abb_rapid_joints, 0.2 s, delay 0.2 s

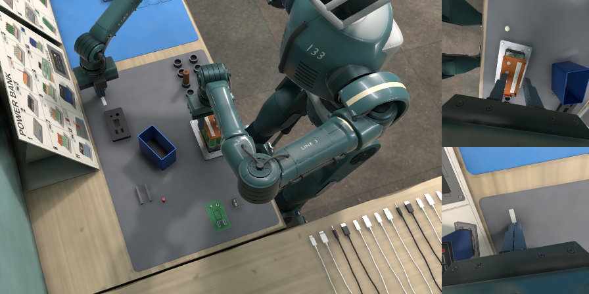R joints 91 27 -117 59 -75 68 -65, 587 -234 15, -1 0 -100, -100 -7 1, 0. L joints 92 16 -99 112 -91 82 6, 344 0 91, 0 1 -100, 100 0 0, 35. Torso joints 412. Base. Camera 662 723 1432, -21 -42 -88, -93 35 6
T_ROB_R: MoveAbsJ [91.1,26.8,-117.2,59.2,-74.8,68.3,-64.9], vmax, fine, tool0;
T_ROB_R: g_MoveTo 0.0;
T_ROB_L: MoveAbsJ [92.0,16.1,-98.6,111.9,-91.3,82.1,5.8], vmax, fine, tool0;
T_ROB_L: g_MoveTo 35.0;
Set_torso [411.8];
Set_base [0.0,0.0,0.0];

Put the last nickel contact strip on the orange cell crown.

T_ROB_R: MoveAbsJ [93.3,27.8,-117.3,62.9,-75.0,69.2,-62.5], vmax, fine, tool0;
T_ROB_L: MoveAbsJ [94.8,20.9,-96.6,114.6,-88.1,84.0,3.3], vmax, fine, tool0;
Set_torso [415.3];
